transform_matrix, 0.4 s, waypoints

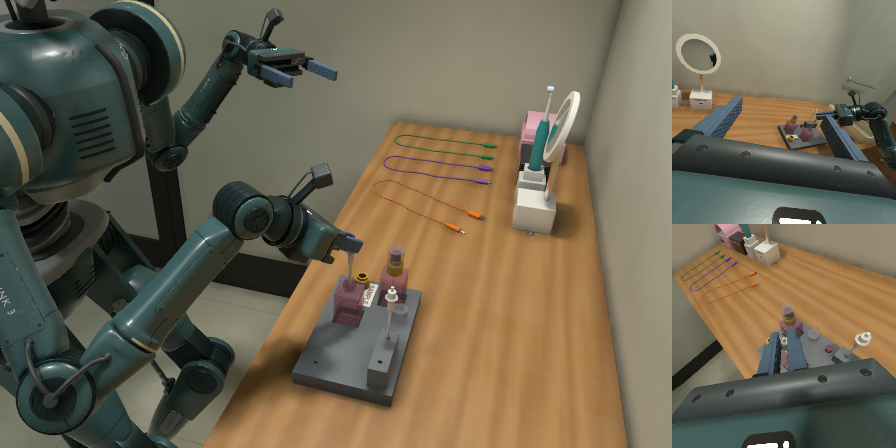R 499 -17 172, 56 63 -55, 75 -66 0, 11. L 351 312 313, 86 -51 -7, -50 -86 11, 110. Base. Camera 625 -741 662, -17 83 -53, 98 21 2
right matrix: 0.362 0.748 0.556 0.499 0.409 -0.664 0.626 -0.017 0.838 0.000 -0.546 0.172; gripper: 0.011
left matrix: 0.118 -0.502 0.857 0.351 0.063 -0.857 -0.511 0.312 0.991 0.115 -0.070 0.313; gripper: 0.110
base: 0.000 0.000 0.000

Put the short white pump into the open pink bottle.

right matrix: 0.356 0.748 0.560 0.498 0.412 -0.663 0.624 -0.018 0.838 0.008 -0.545 0.133; gripper: 0.009
